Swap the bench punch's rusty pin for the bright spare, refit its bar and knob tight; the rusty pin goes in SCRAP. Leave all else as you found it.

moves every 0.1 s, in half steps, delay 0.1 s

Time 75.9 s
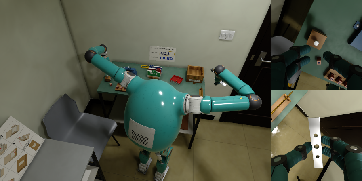C545 R655760528536583543571446544013t500484645i512514647m488515647e660715433 L418784606500600500597500524023t500521646i512480647m488480647e410697536

L500510500
hold
hold
L502520501
L504538502
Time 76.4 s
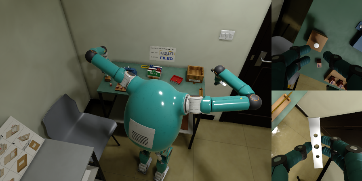C545 R655760528536583543571446544013t500484645i512514647m488515647e660715433 L418787606500600500597500524023t500521646i512480647m488480647e411698538

L504542502
L502536501
L500532500
L500528500
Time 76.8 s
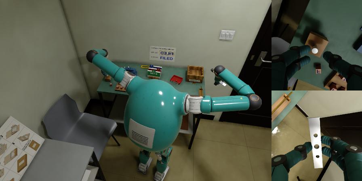C545 R655760528536583543571446544013t500484645i512514647m488515647e660715433 L418795606500600500597500524023t500521646i512480647m488480647e412700541

L500518500
hold
hold
hold
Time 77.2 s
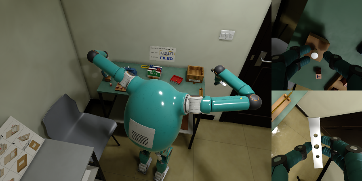C545 R655760528536583543571446544013t500484645i512514647m488515647e660715433 L418799606500600500597500524023t500521646i512480647m488480647e412702543

Lt500494500i500506500m500506500
hold
Lt500494500i500506500m500506500
Lt500494500i500506500m500506500
Lt500494500i500506500m500506500
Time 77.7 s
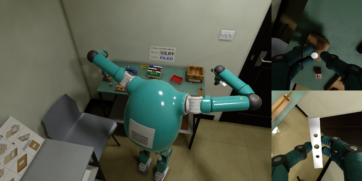C545 R655760528536583543571446544013t500484645i512514647m488515647e660715433 L419799606500600500597500524012t500515646i512486647m488486647e412702542

Lt500494500i500506500m500506500
Lt500499499i500502499m500506499
Lt500496498i500503498m500503498
Lt500493496i500505497m500504497
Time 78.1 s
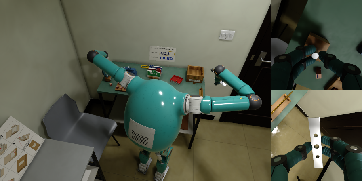C545 R655760528536583543571446544013t500484645i512514647m488515647e660715433 L418799606500600500597500524005t500512646i512490647m488491647e412702542

Lm500503498
hold
Lt500494498
hold
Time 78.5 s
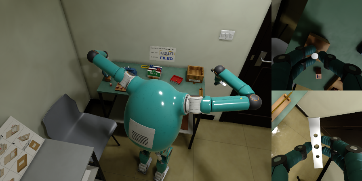C545 R655760528536583543571446544013t500484645i512514647m488515647e660715433 L418799606500600500597500524003t500510645i512490647m488491646e412702542

hold
L500490500
L500474500
Ri500491497 L500462500
L500458500
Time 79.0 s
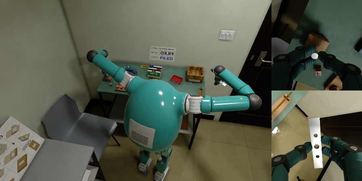C545 R655760528536583543571446544013t500484645i512514647m488515647e660715433 L418797606500600500597500524003t500510645i512490647m488491646e412701541

L500460500
L499460502
L500460500
L500460500
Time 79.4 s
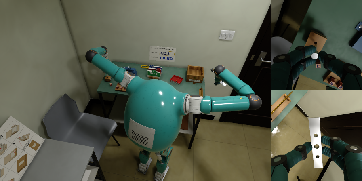C545 R655760528536583543571446544013t500484645i512514647m488515647e660715433 L418787606500600500597500524003t500510645i512490647m488491646e411698538

L500472500
L500488500
hold
hold
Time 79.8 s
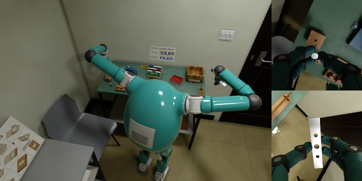C545 R655760528536583543571446544013t500484645i512514647m488515647e660715433 L418782606500600500597500524003t500510645i512490647m488491646e410697536

L502470501500492500500t500493497i500506498m500505498
L504440502500482500500t500492497i500507498m500506498
L514432503500472500500i500508497
L527440509500466500500
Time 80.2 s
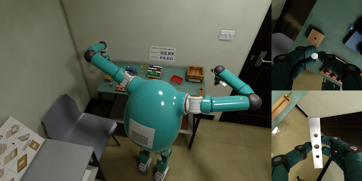C545 R655760528536583543571446544013t500484645i512514647m488515647e660715433 L419773606500600500594500533002t500510645i512490647m488491646e410695535

L538458513500464500500t500492496
L546476514498464499500
L550490514498462499500
L552498515500462500500
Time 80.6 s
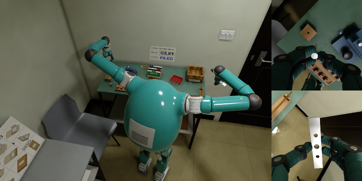C545 R655760528536583543571446544013t500484645i512514647m488515647e660715433 L428765609501600500582499558002t500509645i512490647m488491646e411695536

L554500516500464500500
L553500517500464500500
L556500516500464500500
L556500516500462500500
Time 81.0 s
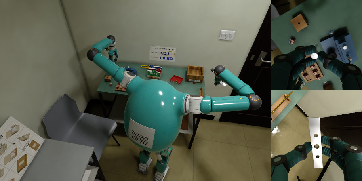C545 R655760528536583543571446544013t500484645i512514647m488515647e660715433 L440765612501600500563500578002t500509645i512490647m488491646e413698542

L554500516500462500500
L554500516500464500500
L554500516500464500500e525504530
L553500517500462500500
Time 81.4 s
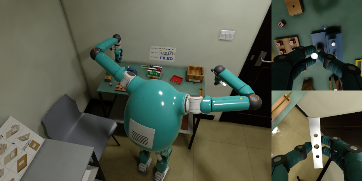C545 R655760528536583543571446544013t500484645i512514647m488515647e660715433 L452765616501600500539500592002t500509645i512490647m488491646e417701548

L553498517501462498500
L552504515500464500500
L554500516500464500500
L556500516500462500500
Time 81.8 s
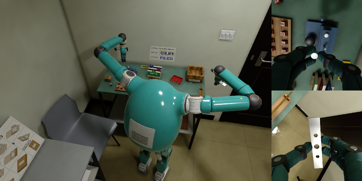C545 R655760528536583543571446544013t500484645i512514647m488515647e660715433 L464765619501600500511500599002t500509645i512490647m488491646e423702555

L554502516500462500500
L552508515500464500500
L544528514500470500500
L535546510500478500500
